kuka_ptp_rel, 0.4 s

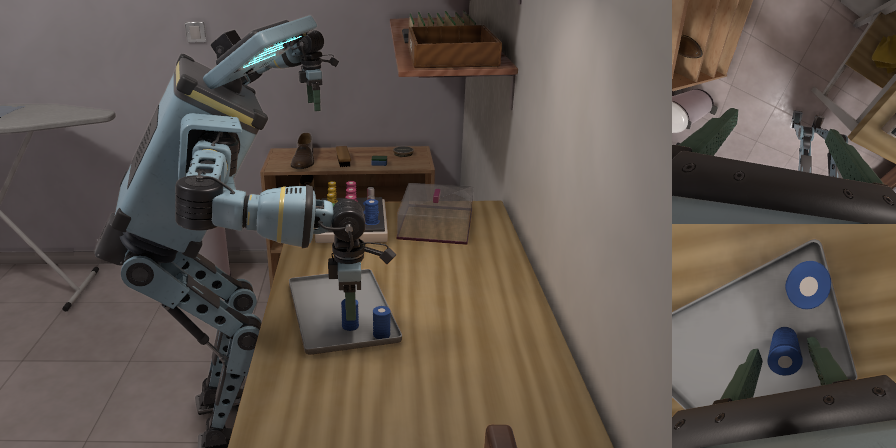R joints 111 105 -87 94 92 -82 2, 314 -668 55, 0 0 -100, -23 -97 0, 58. L joints 137 66 -79 113 -74 110 -130, 437 345 245, 1 0 -100, 0 -100 0, 110. Torso joints 340. Base. Camera 37 -1865 828, 19 89 -42, 98 -22 -3

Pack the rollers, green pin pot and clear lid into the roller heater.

R: GRIP(16.6)
